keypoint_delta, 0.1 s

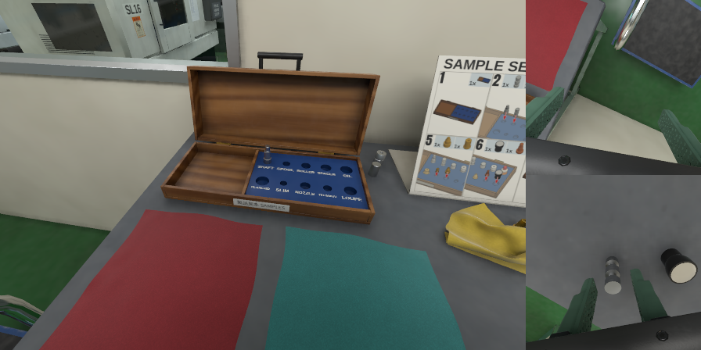R 663 315 62, 12 99 12, -75 1 66, 40. L -407 122 184, 0 100 0, -100 0 -9, 110. Base. Head -5 40. Camera 371, 0 64 77, 100 0 0

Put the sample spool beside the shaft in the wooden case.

R500512500500500499500500499 L500500500 B500500500
